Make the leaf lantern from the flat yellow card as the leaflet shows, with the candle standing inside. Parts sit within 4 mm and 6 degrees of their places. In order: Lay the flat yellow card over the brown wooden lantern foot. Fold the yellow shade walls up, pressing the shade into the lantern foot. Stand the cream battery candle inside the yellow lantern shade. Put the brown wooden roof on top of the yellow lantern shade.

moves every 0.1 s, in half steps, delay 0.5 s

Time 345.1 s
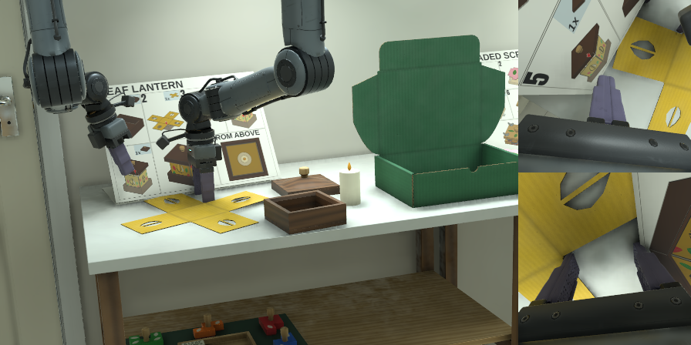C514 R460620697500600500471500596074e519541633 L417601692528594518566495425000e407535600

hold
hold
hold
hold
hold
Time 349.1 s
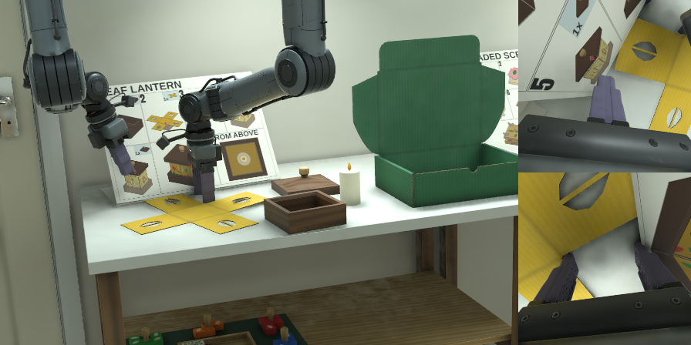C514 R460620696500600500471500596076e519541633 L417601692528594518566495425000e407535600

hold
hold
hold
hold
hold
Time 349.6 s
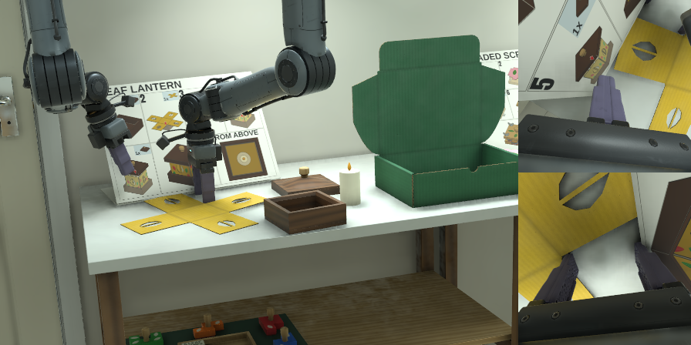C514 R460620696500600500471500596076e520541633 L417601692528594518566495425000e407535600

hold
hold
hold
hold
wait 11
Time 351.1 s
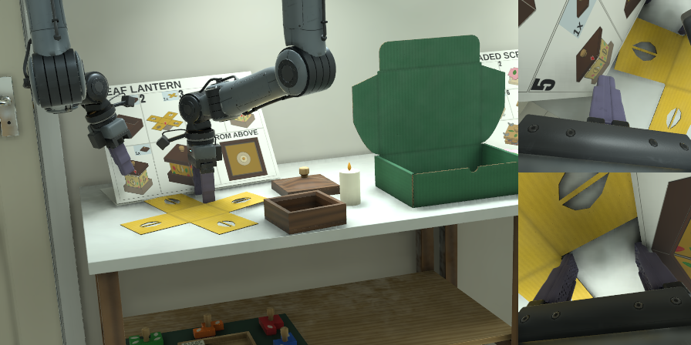C514 R460620696500600500471500596077e520541633 L417601692528594518566495425000e407535600

hold
hold
hold
hold
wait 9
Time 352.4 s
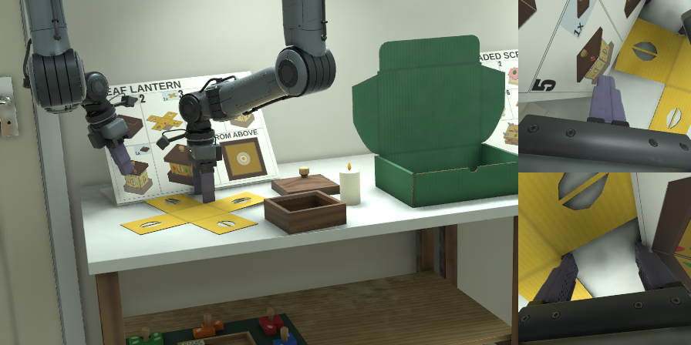C514 R460620696500600500471500596077e520541633 L417601692528594518566495425000e407535600

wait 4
R500502497
hold
hold
R500502497
hold
hold
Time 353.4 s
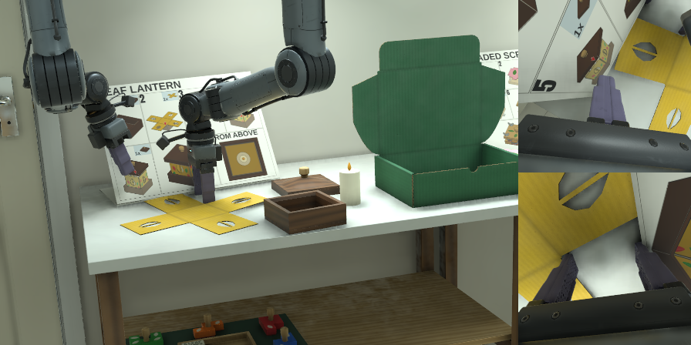C514 R460620696500600500471500596077e520541632 L417601692528594518566495425000e407535600

hold
hold
hold
hold
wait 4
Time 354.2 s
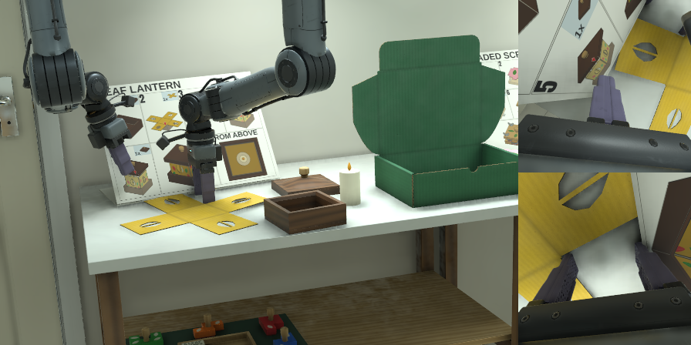C514 R460620696500600500471500596077e520541632 L417601692528594518566495425000e407535600

hold
hold
hold
hold
R500502497
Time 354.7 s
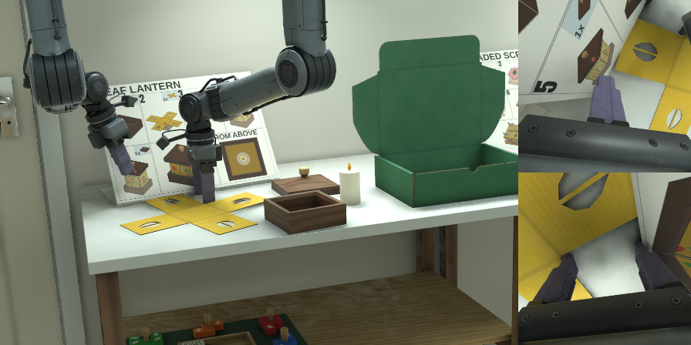C514 R460621696500600500471500596077e520541632 L417601692528594518566495425000e407535600

hold
hold
hold
hold
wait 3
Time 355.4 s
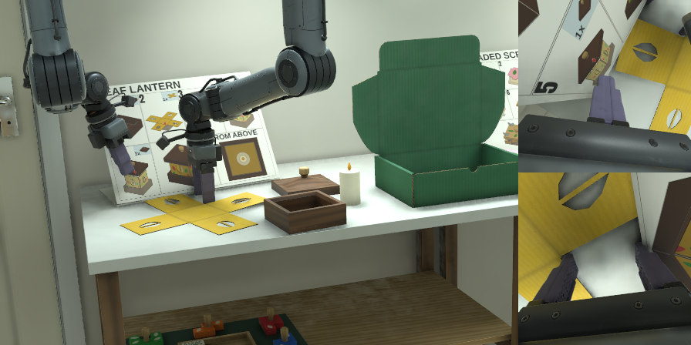C514 R460621695500600500471500596077e520541632 L417601692528594518566495425000e407535600

hold
hold
hold
hold
hold
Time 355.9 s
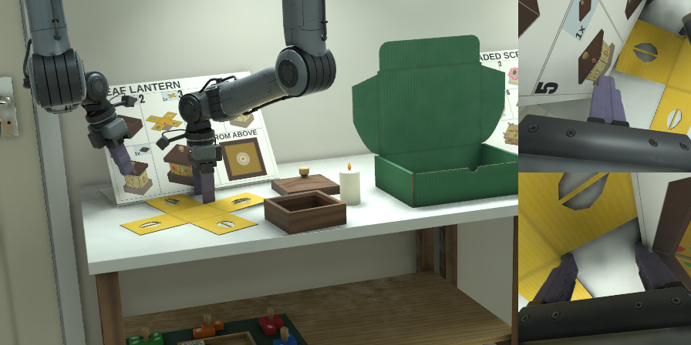C514 R460620695500600500471500596077e520541632 L417601692528594518566495425000e407535600

hold
hold
hold
hold
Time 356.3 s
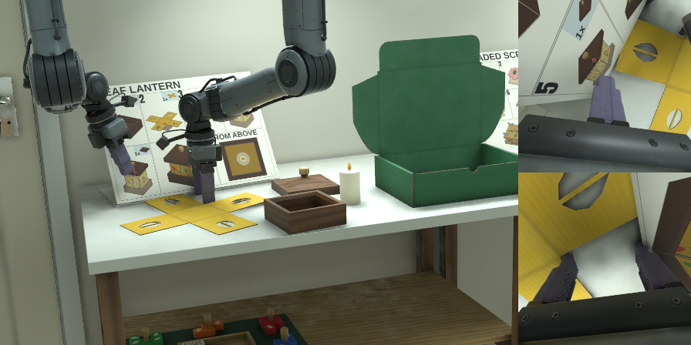C514 R460621695500600500471500596078e520541632 L417601692528594518566495425000e407535600

hold
R500502497
hold
hold
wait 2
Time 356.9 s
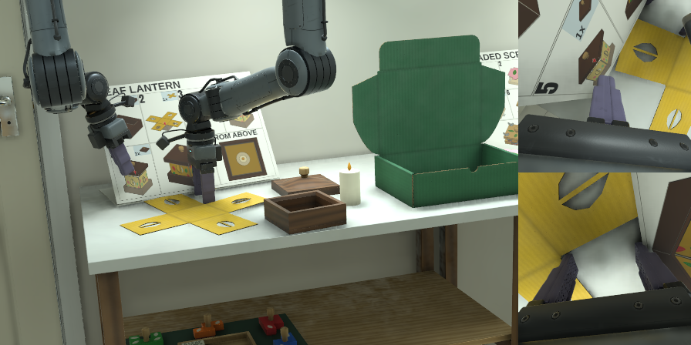C514 R460621695500600500471500596077e520541632 L417601692528594518566495425000e407535600

hold
hold
hold
hold
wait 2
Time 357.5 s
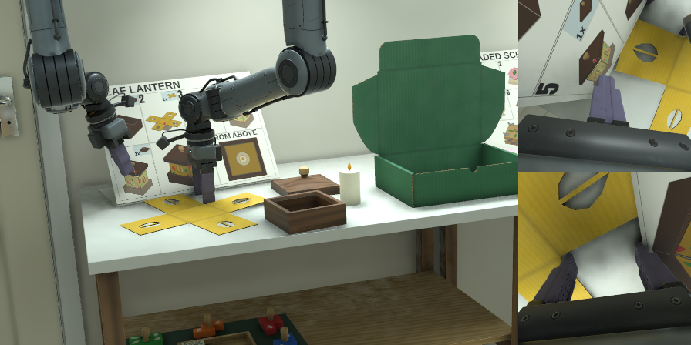C514 R460621695500600500470500596078e520541632 L417601692528594518566495425000e407535600

hold
hold
hold
hold
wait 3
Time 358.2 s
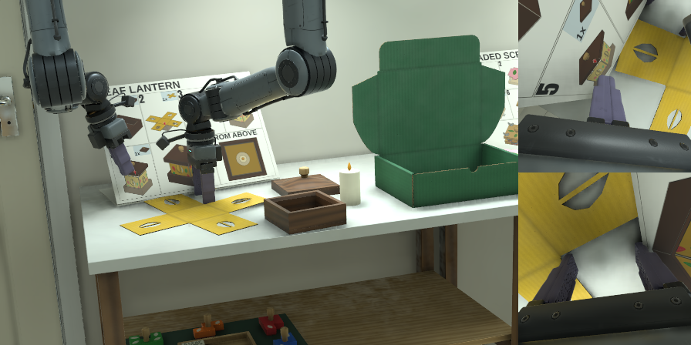C514 R460621695500600500470500596078e520541632 L417601692528594518566495425000e407535600

hold
hold
hold
hold
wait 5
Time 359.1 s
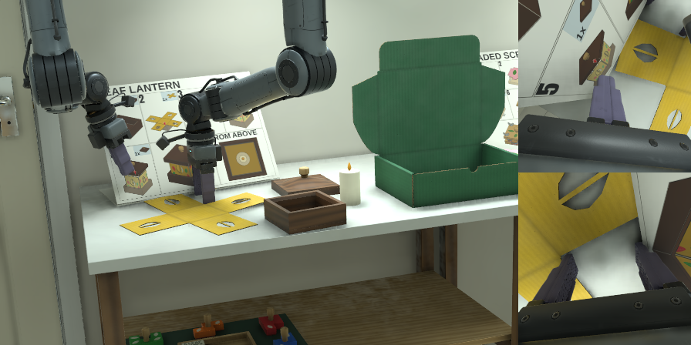C514 R460620695500600500471500596078e520541632 L417601692528594518566495425000e407535600

hold
hold
hold
hold
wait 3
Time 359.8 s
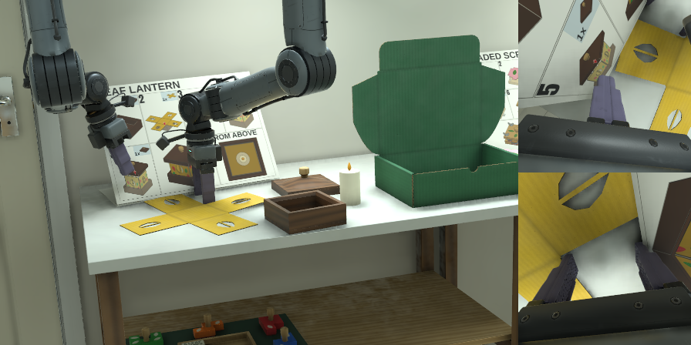C514 R460620695500600500471500596078e520541632 L417601692528594518566495425000e407535600

hold
R501502498500500500505
hold
R500502497
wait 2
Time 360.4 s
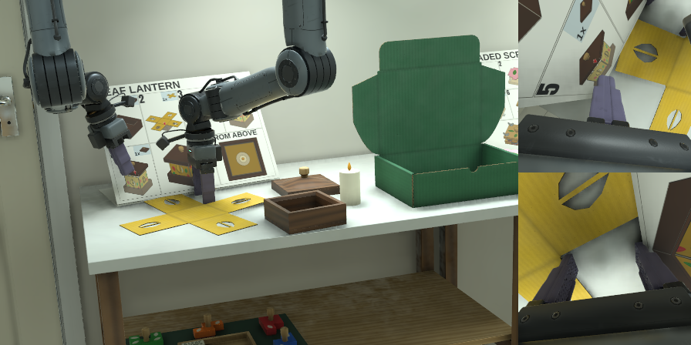C514 R460621695500600500470500596078e520541632 L417601692528594518566495425000e407535600

hold
hold
hold
hold
hold
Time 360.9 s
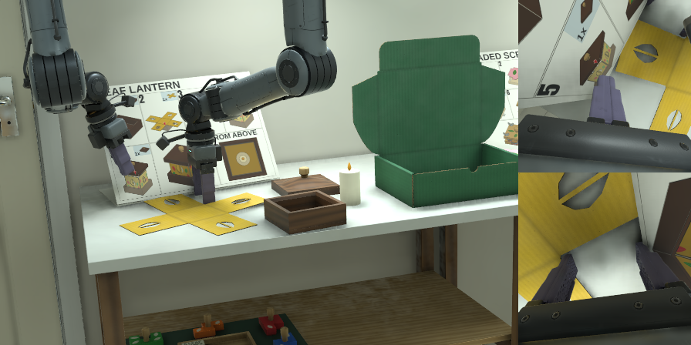C514 R460620695500600500471500596080e520541632 L417601692528594518566495425000e407535600

hold
hold
hold
hold
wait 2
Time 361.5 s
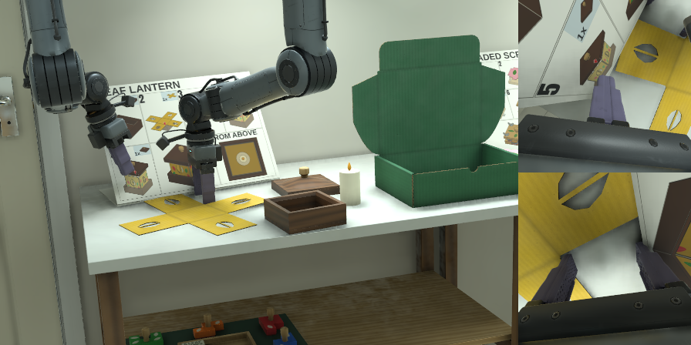C514 R460620695500600500471500596080e520541632 L417601692528594518566495425000e407535600

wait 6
R500502497
hold
hold
R500502497
hold
hold
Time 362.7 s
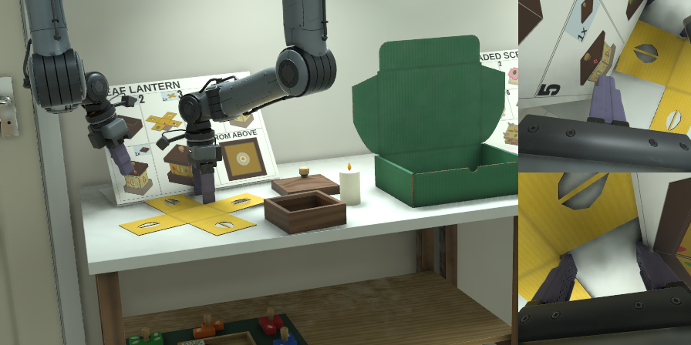C514 R460620695500600500471500596080e520541632 L417601692528594518566495425000e407535600

hold
hold
hold
hold
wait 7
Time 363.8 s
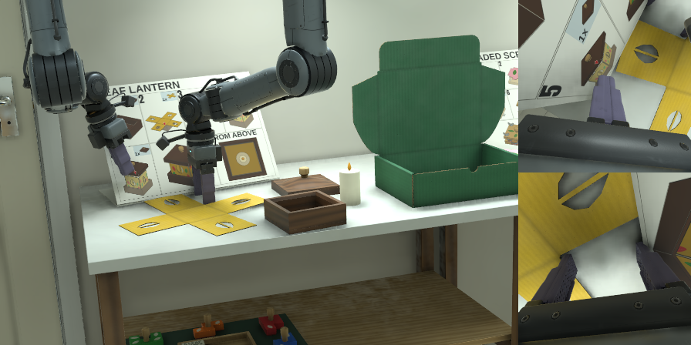C514 R460620695500600500471500596080e520541632 L417601692528594518566495425000e407535600

hold
hold
hold
hold
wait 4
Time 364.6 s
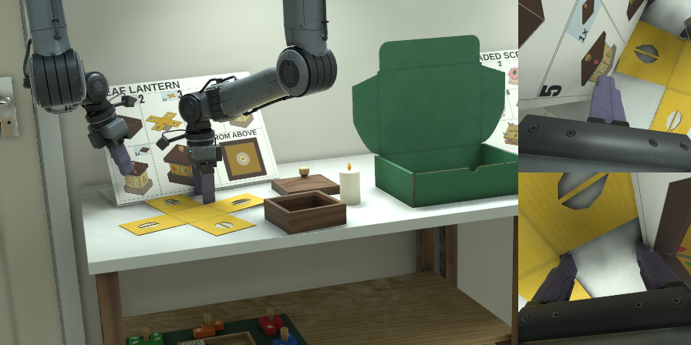C514 R460620695500600500471500596080e520541632 L417601692528594518566495425000e407535600

hold
hold
hold
hold
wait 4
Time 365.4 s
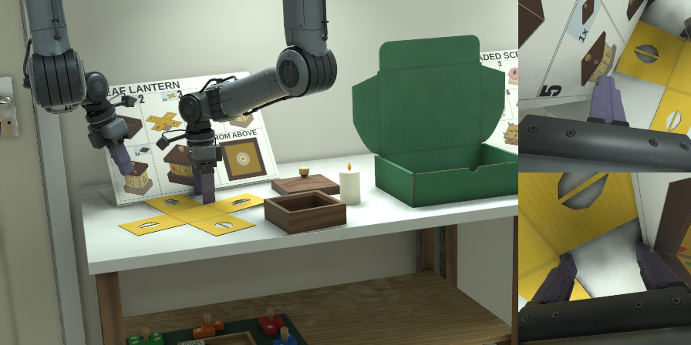C514 R460620695500600500471500596080e520541632 L417601692528594518566495425000e407535600

hold
hold
hold
hold
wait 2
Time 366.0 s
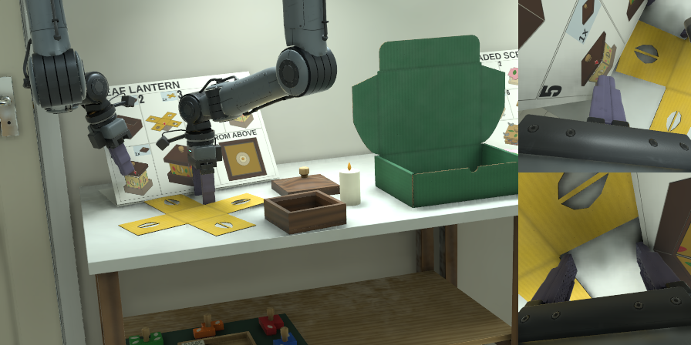C514 R460621694500600500471500596080e520541632 L417601692528594518566495425000e407535600

hold
hold
hold
hold
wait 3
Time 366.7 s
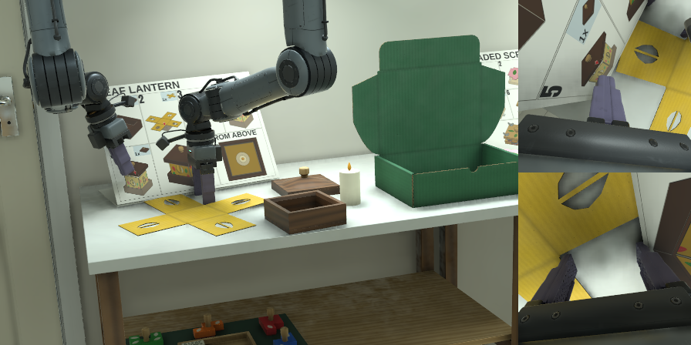C514 R460621694500600500471500596080e520541632 L417601692528594518566495425000e407535600

hold
hold
hold
hold
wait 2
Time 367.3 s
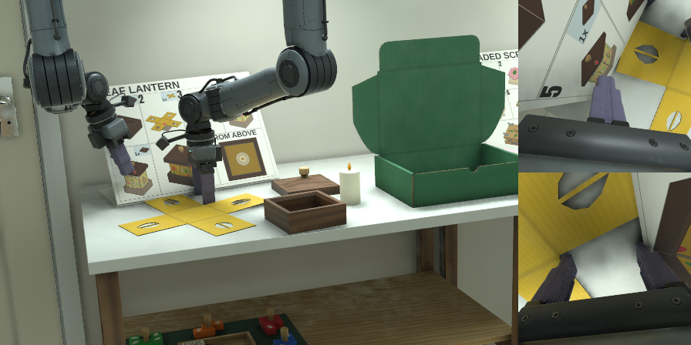C514 R460621694500600500471500596080e520541632 L417601692528594518566495425000e407535600

hold
hold
hold
hold
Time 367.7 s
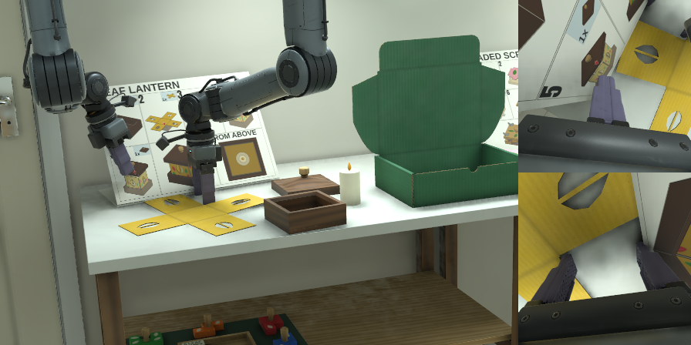C514 R460621694500600500471500596080e520541632 L417601692528594518566495425000e407535600

hold
hold
hold
hold
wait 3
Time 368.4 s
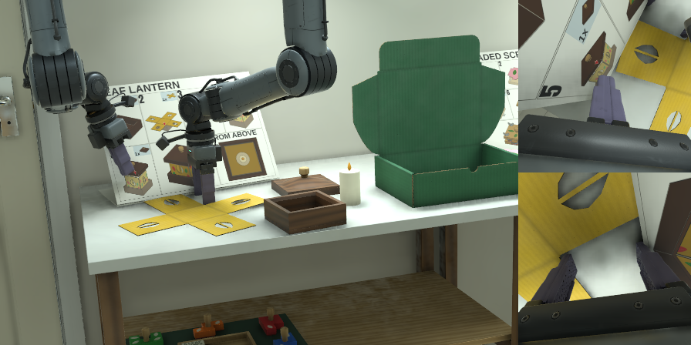C514 R460621694500600500471500596081e520541632 L417601692528594518566495425000e407535600

hold
hold
hold
hold
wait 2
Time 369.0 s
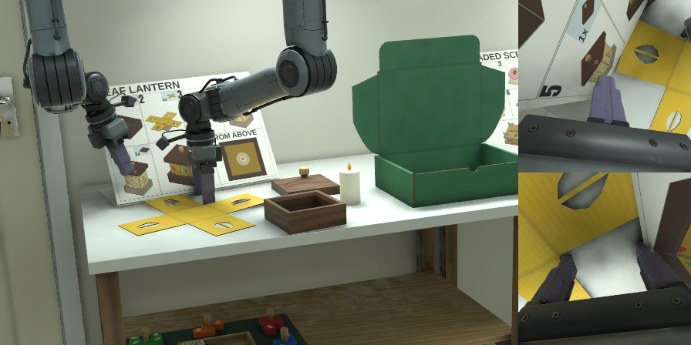C514 R460621694500600500471500596081e520541632 L417601692528594518566495425000e407535600

hold
hold
hold
hold
hold
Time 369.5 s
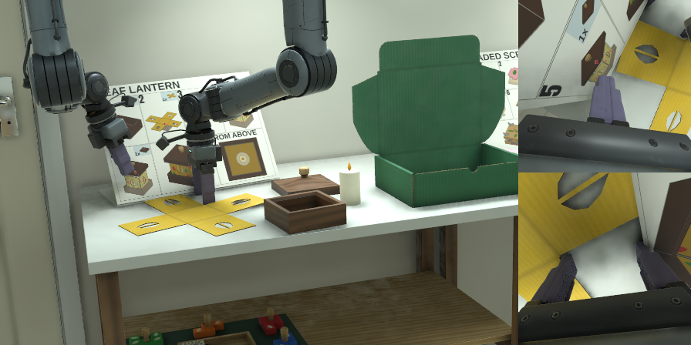C514 R460621694500600500471500596081e520541632 L417601692528594518566495425000e407535600

hold
hold
hold
hold
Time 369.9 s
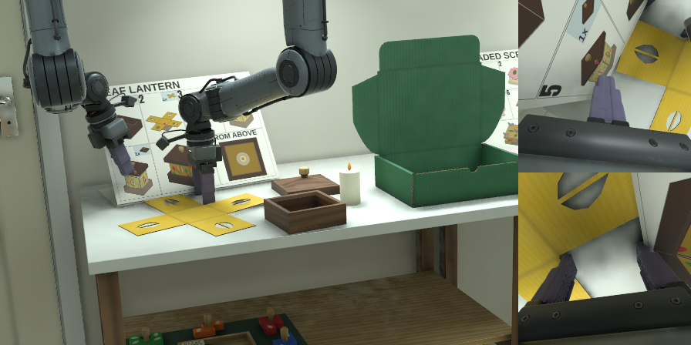C514 R460621694500600500471500596081e520541632 L417601692528594518566495425000e407535600

hold
hold
hold
hold
hold
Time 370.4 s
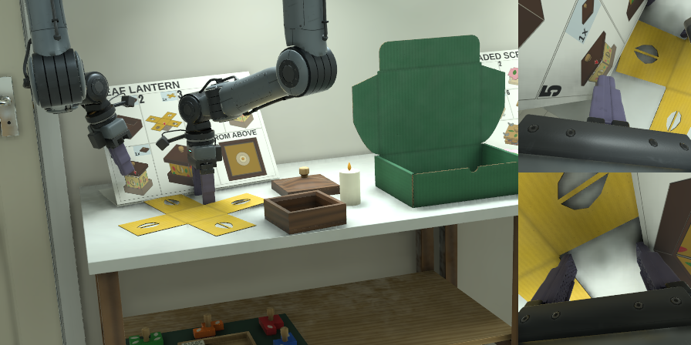C514 R460621694500600500471500596081e520541632 L417601692528594518566495425000e407535600

R500502500500498500500
R500502500500496500500
R498502499500494500500
R498502499500492500500
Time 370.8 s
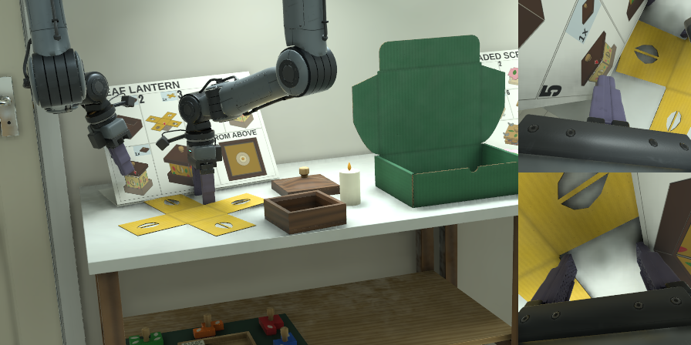C514 R460621694500600500471500596081e520541632 L417601692528594518566495425000e407535600

R497502497500490500500
hold
hold
hold
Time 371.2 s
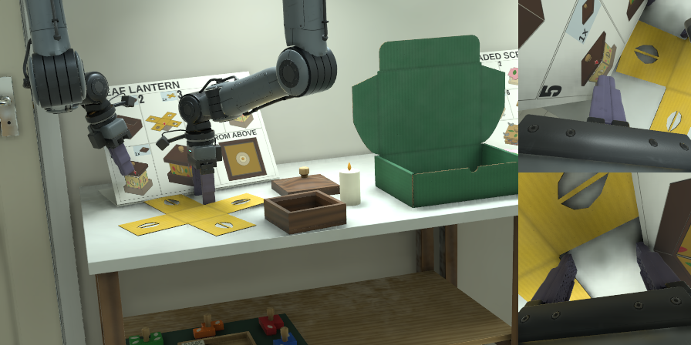C514 R460620694500600500471500596081e520541632 L417601692528594518566495425000e407535600

hold
hold
hold
hold
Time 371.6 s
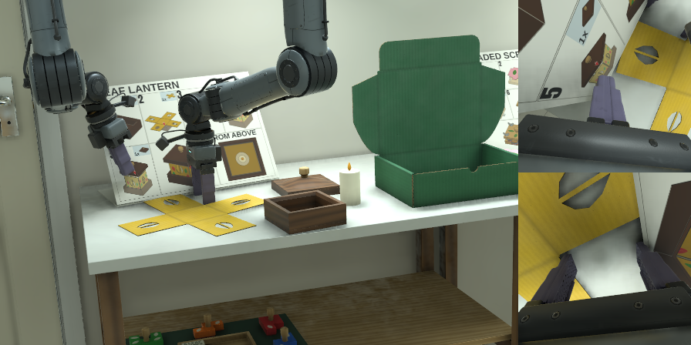C514 R460620694500600500469500595081e520541632 L417601692528594518566495425000e407535600

hold
hold
hold
hold
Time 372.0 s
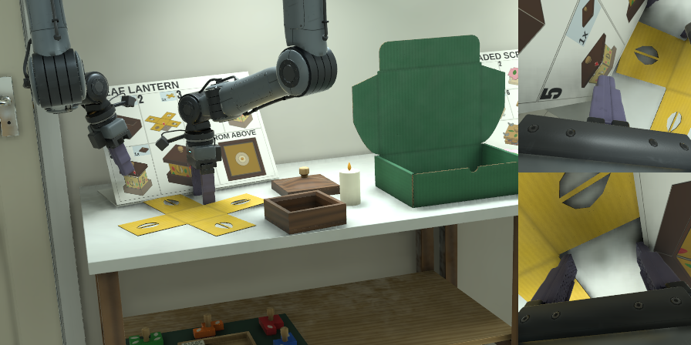C514 R460621694500600500468500595081e520541632 L417601692528594518566495425000e407535600

R499502502500496500500
hold
hold
hold
hold
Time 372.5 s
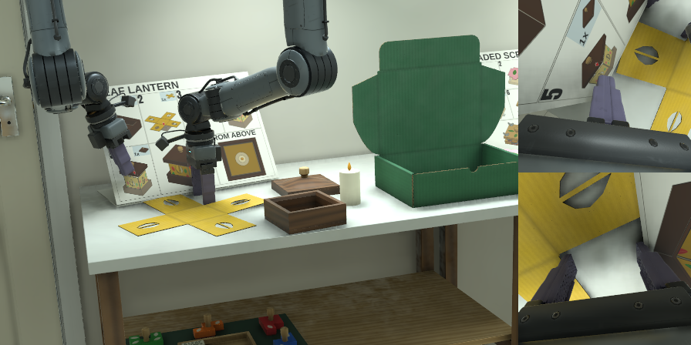C514 R460620694500600500468500595081e520541632 L417601692528594518566495425000e407535600

R497502500500496500506
R497502500500494500500
R496502499500492500500
R496502499500490500500
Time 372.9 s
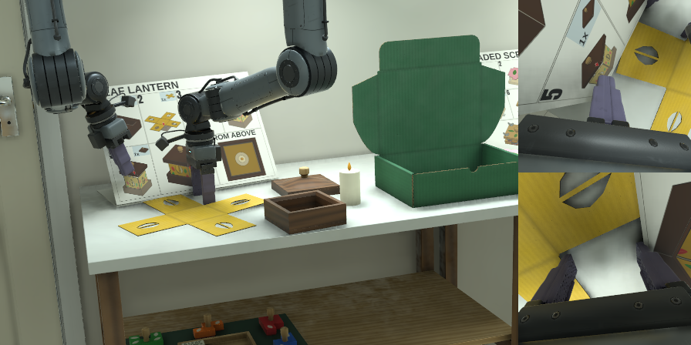C514 R460621694500600500467500594081e520541632 L417601692528594518566495425000e407535600

hold
R493502499500490500500
hold
hold
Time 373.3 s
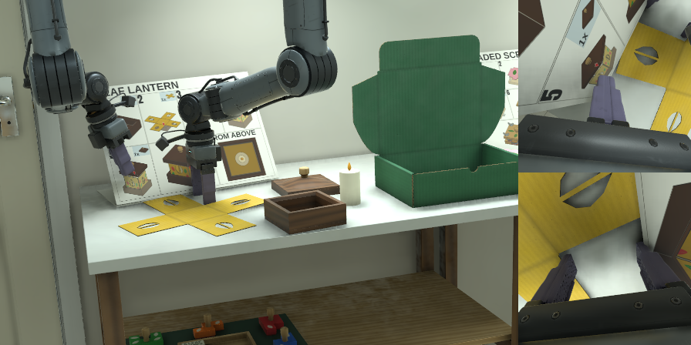C514 R460620694500600500466500594082e520541632 L417601692528594518566494425000e407535600

hold
hold
hold
hold
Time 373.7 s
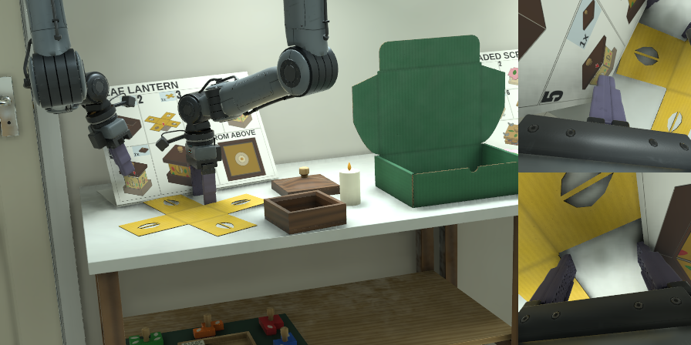C514 R460620694500600500465500594083e520541632 L417601692528594518566494425000e407535600

hold
hold
hold
hold
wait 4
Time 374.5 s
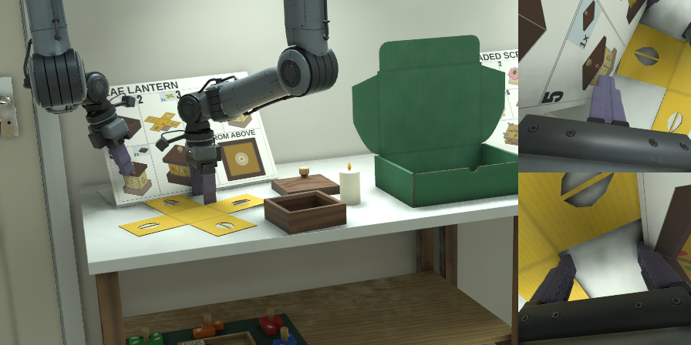C514 R460620694501600500464500593083e520541632 L417601692528594518566494425000e407535600

hold
R493502499500490500500
R491502498500488500500
R491502498499486502500
R491502498
R490502497500488500500
R490502497500488500500
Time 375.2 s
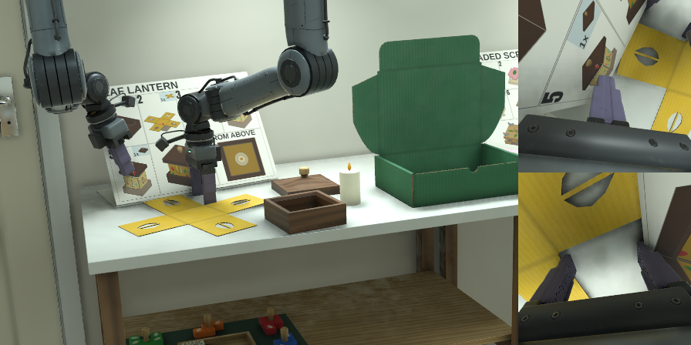C514 R460620694501600500463500593083e520541632 L417601692528594518566494425000e407535600

hold
hold
hold
hold
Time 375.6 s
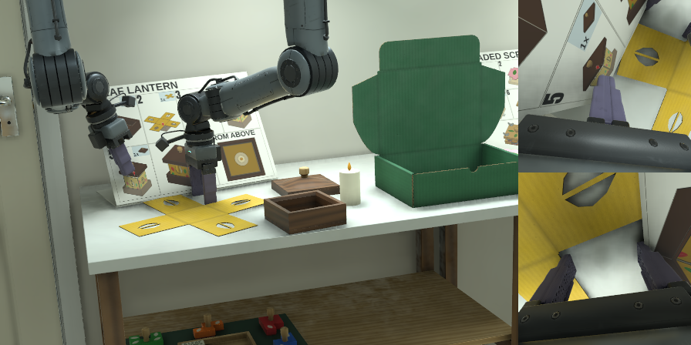C514 R460620694501600500461500592083e521541633 L418601692528594518566494425000e407535600

hold
hold
hold
hold
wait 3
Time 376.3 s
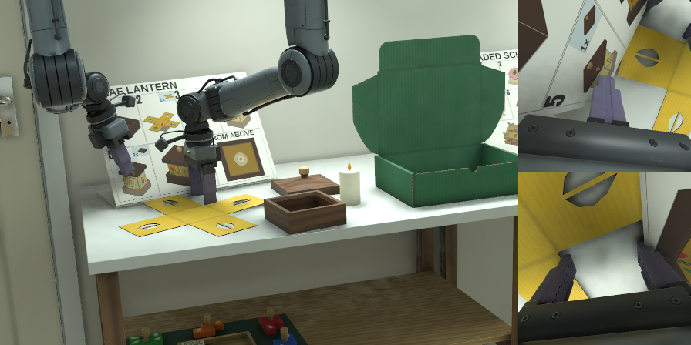C514 R460620693501600500460500592083e521541633 L417601692528594518566494425000e407535600

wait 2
R493502499499490502500
hold
R491502498499488502500
R488502498499486502500
R490502500500486500500
hold
R490502500499488502500
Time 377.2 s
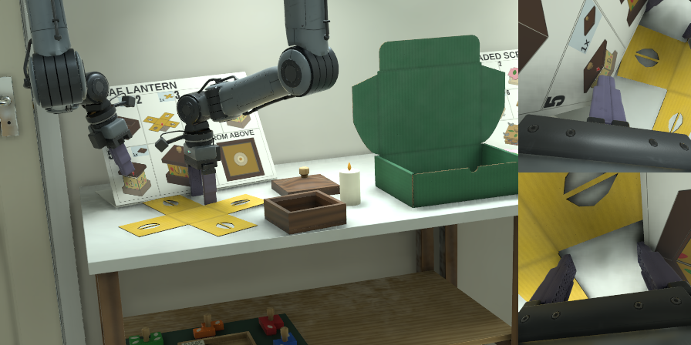C514 R460620693501600500459500591083e521541632 L417601692528594518566494425000e407535600

hold
hold
hold
hold
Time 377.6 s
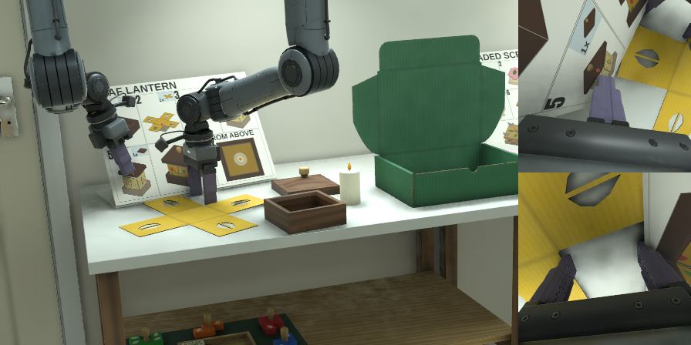C514 R459620693501600500457500590083e521541633 L418601692528594518566494425000e407535600

hold
hold
hold
hold
hold
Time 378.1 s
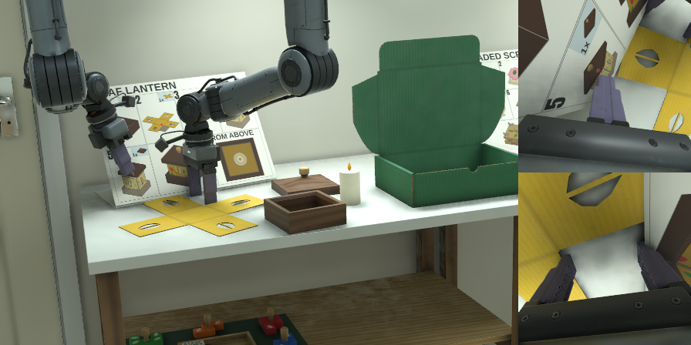C514 R459620693500600500455500590083e521541633 L418601692528594518566494425000e407535600

hold
hold
hold
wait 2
R490502500500490500500
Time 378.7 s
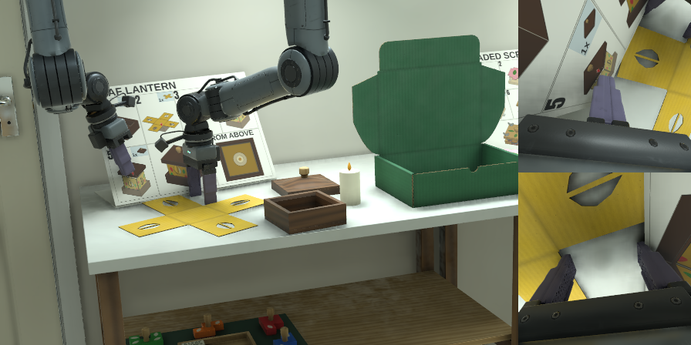C514 R459620693500600500455500589083e521541633 L417601692528594518566494425000e407535600

R490502500500486500500
R488502498500484500500
hold
R488502498499486502500
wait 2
